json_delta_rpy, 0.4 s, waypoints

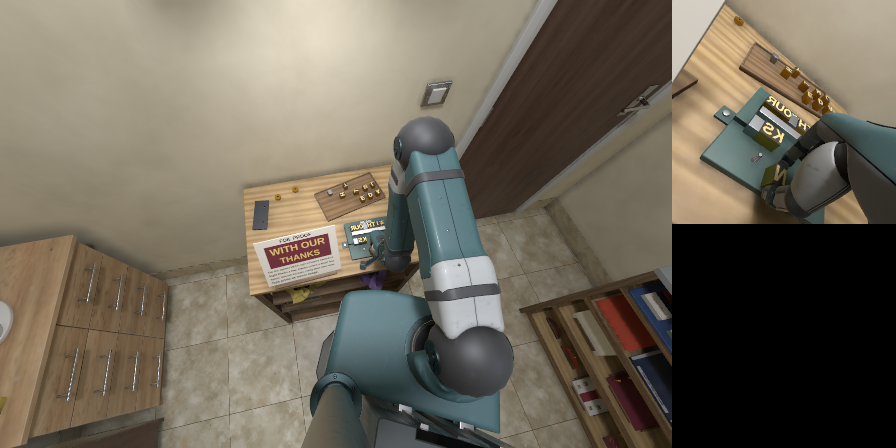R 382 144 29, -3 2 -100, 95 32 -2, 10, tips 15 29 124, 15 63 125, 7 44 63. Base. Head 14 63. Camera 1 188 950, 44 11 -89, 24 -97 0

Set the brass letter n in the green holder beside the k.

{"arm": {"position": {"x": -0.1, "y": 1.6, "z": 2.2}, "rotation": {"roll": -2.4, "pitch": -1.0, "yaw": 4.0}, "grip": 0.18, "thumb": {"thumb_x": -0.3, "thumb_y": -5.6, "thumb_z": 0.0}, "index": {"index_x": -0.1, "index_y": 4.7, "index_z": 0.0}, "middle": {"middle_x": 0.0, "middle_y": 0.1, "middle_z": 0.0}}, "base": {"forward": 0.1, "left": 0.0, "turn_left": 0.0}, "head": {"pan": -0.1, "tilt": -0.1}}
